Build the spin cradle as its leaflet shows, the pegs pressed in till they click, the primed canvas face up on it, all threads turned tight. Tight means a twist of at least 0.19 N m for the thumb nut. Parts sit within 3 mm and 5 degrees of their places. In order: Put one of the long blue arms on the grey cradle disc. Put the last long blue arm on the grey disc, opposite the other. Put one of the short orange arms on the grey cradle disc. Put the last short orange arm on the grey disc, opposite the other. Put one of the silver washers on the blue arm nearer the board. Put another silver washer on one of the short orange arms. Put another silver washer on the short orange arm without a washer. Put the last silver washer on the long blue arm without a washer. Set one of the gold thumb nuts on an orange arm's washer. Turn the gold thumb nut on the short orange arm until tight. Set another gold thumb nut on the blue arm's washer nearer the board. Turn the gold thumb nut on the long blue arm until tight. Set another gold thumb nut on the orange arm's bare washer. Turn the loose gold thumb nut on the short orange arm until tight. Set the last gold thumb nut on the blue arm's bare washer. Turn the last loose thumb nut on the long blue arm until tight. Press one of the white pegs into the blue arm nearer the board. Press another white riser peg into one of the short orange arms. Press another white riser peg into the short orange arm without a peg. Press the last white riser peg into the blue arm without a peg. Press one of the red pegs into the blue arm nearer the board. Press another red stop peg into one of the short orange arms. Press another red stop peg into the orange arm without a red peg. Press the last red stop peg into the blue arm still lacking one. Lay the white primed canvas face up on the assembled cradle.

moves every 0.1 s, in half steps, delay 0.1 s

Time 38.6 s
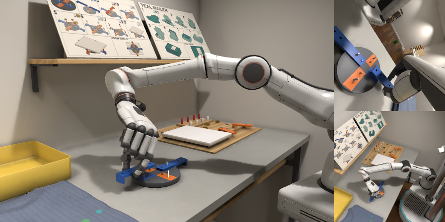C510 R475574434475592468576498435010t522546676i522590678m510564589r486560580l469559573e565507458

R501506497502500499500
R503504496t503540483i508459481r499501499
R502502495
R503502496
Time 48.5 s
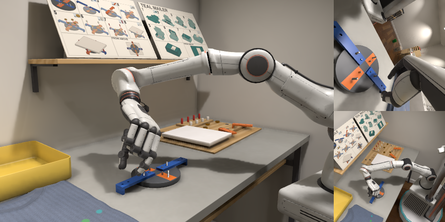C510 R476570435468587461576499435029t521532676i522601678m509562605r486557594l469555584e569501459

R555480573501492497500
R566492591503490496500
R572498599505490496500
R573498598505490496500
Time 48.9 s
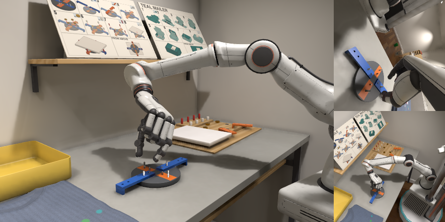C510 R490567454472588461580499440029t521532676i522601678m509562605r486557594l469555584e577493466

R573498598505490496500
R573498598505490496500
R573500598505490493500
R573500598505488493500
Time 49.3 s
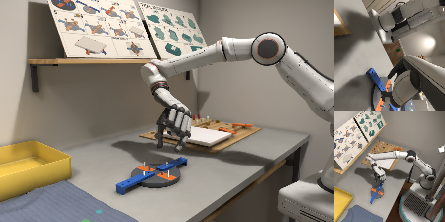C510 R506567476476589461584499446029t521532676i522601678m509562605r486557594l469555584e584488473

R571500597506486495500
R571498597506484495500
R573498598508482494500
R572500599510480493500
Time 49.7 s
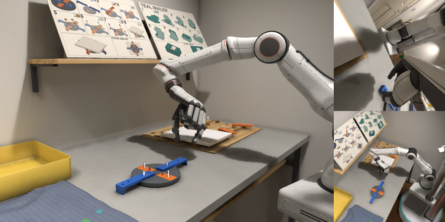C510 R522567497482591462590499456029t521532676i522601678m509562605r486557594l469555584e589487479

R572500599510476493500
R571500597513472494500
R572498594513470494500
R572498594515468495500
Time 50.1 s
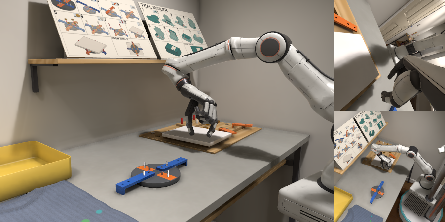C510 R538567518492594466597499474029t521532676i522601678m509562605r486557594l469555584e592487484

R573498598516466497500
R572498594518464496500
R573498596519460498500
R572496594520456499500
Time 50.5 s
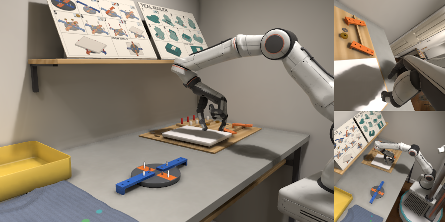C510 R552567537500597475600499497029t521532676i522601678m509562605r486557594l469555584e596484485

R572496594521454501500
R571496592521452503500
R573496592523450507500
R572496590524450508500
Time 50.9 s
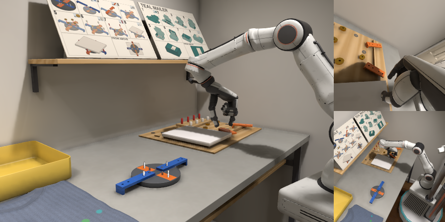C510 R568567559504599488595500532029t521532676i522601678m509562605r486557594l469555584e605477482

R571498588522450509500
R571498588521450512500
R570498586518452514500
R569496584518452514500
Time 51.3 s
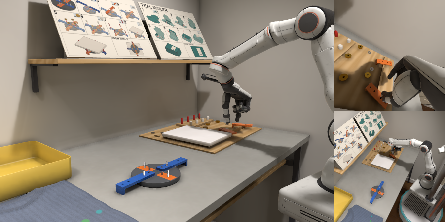C510 R585567582496600503573501568029t521532676i522601678m509562605r486557594l469555584e623468474

R569496584517452516500
R568498583515454517500
R563504576513458518500
R551510564510466515500
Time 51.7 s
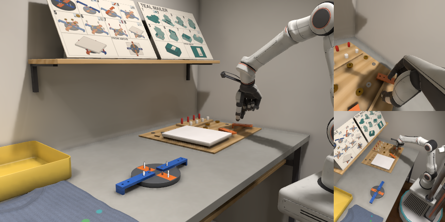C510 R597567598484598507548501588029t521532676i522601678m509562605r486557594l469555584e631466472

R532516544509480509500
R512522521507492505500
R503516505
hold
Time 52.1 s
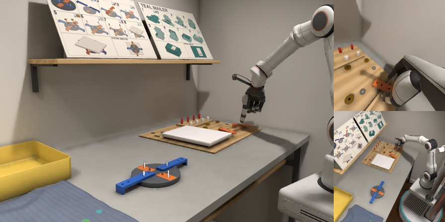C510 R602571606477597508535501593029t521532676i522601678m509562605r486557594l469555584e634467477

hold
R501498497
hold
hold
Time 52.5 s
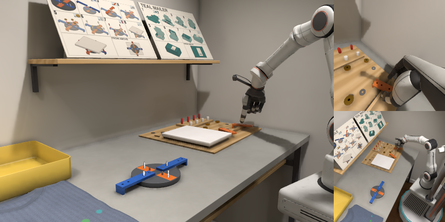C510 R602571606477597509536500593029t521532676i522601678m509562605r486557594l469555584e634467477

hold
R499500498
hold
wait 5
R493500503
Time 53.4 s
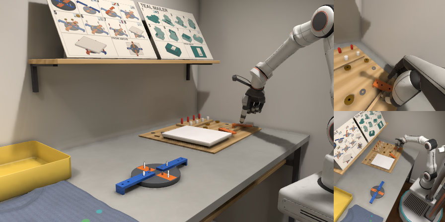C510 R602572606477597509536500593029t521532676i522601678m509562605r486557594l469555584e634467477

R484504508
R476508514
R473510517499500498500
R476510514
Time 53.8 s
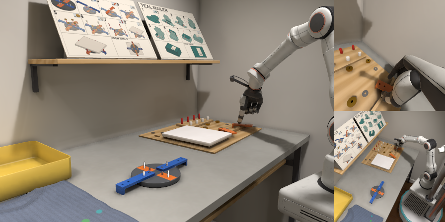C510 R598573608477597509536500593029t521532676i522601678m509562605r486557594l469555584e632468479

R480506509
R491500504
R498498501
hold
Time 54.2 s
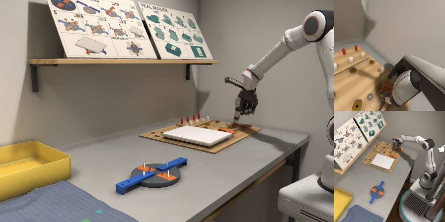C510 R594574610478597508536500593029t521532676i522601678m509562605r486557594l469555584e630470483

hold
R502500499
R502504499
R502506499
R501506497
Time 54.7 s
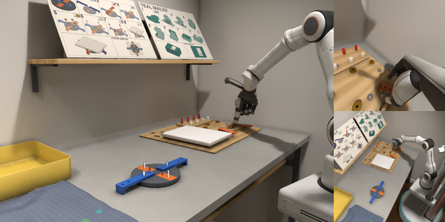C510 R594576611478597508536500593029t521532676i522601678m509562605r486557594l469555584e630470484

R501504497
R501506497
R502506499
R502506499
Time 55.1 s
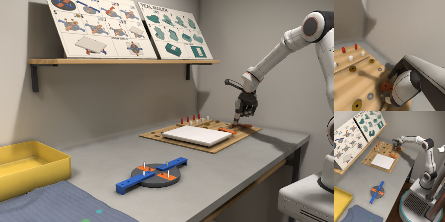C510 R594577610477597508536500593029t521532676i522601678m509562605r486557594l469555584e630470484

R502504499
hold
hold
hold
R500498496t500505500i500495500
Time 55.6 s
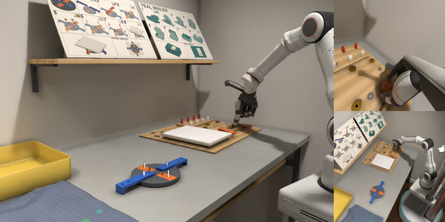C510 R594578611477597508536500593029t521532676i522601678m509562605r486557594l469555584e630471484

R499498494t500510500i500490500
R499498494t501510498i501490498m500500499r500500498l501500499
R499498494t502524494i503476493m500500496r500500496l501501497
R499498494t504537487i506464486m500499495r500500496l501501496
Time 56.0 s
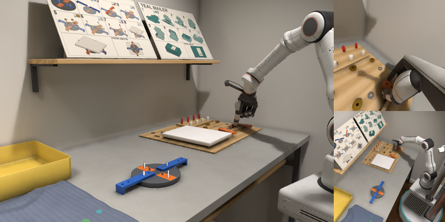C510 R594578610478597508536500593012t522543675i523590676m509562604r486557592l470556583e630470484

R499496494t504538486i506463485m500500495r500500496l501501496
R499496494t504538485m500500495r500500496l501501497
R499498494t506538485i504464484m500500496r500500496l501501497
Rt506534487i506468487m500500496r500501496l500501497
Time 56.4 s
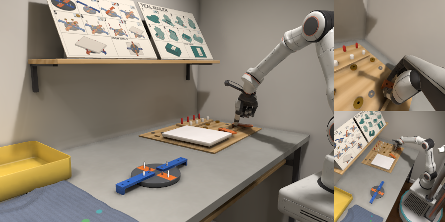C510 R594578609477597509536500593010t520544675i522588677m509562597r486557587l470557578e630470483

R499498498t505527491i505474491m500500496r500501496l500501497
Rt505529490i505472490m500500496r500501496l500501497
Rt505536486i505465485m500501496r499501496l500501497
Rt505537485i505463484m500501497l500501497
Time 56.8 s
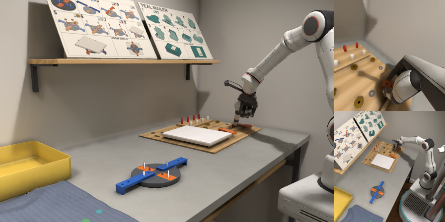C510 R593578609477597509536500593010t521545675i523589677m509562592r486558582l470559574e630470483

Rt506540484i506461483m500502498r499502498
Rm500501498
hold
Ri506461483r500502499
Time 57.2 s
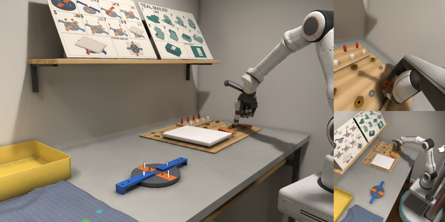C510 R593578609477597508536500593011t521545675i523589677m509564589r486560580l469559572e630470483

R501496497
R501482497
R499466494
R491446482
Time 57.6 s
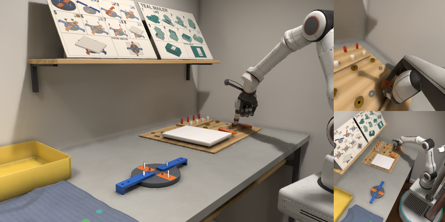C510 R593576608477597509536500593010t521545675i523589677m509564589r486561579l469559572e630470482

R482432467
R465438437500504500500
R448454410500506500500
R439468396500506500500
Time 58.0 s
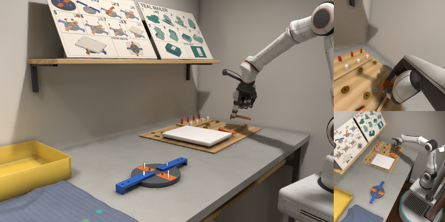C510 R587563598477597510538500593010t521545675i523589677m509564589r486561579l469559572e632466473

R440474393500506500500
R439476392498504501500t507540484
R440476393498504501500
R439476392497506499500
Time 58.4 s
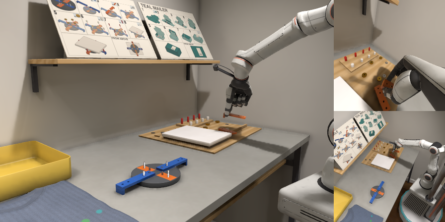C510 R572557572477597513543498590010t522545675i523589677m509564589r486561579l469559572e636462455

R440476393496506500500
R437478392496504502500
R437482392496504502500
R437486392496504500500
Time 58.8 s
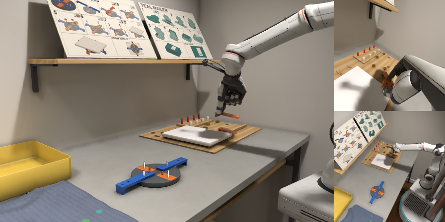C510 R558552549477596514547498588010t522545675i523589677m509564589r486561579l469559572e640461448

R437488392496504500500
R437492392498506501500
R437494392498506501500
R437496392496504500500
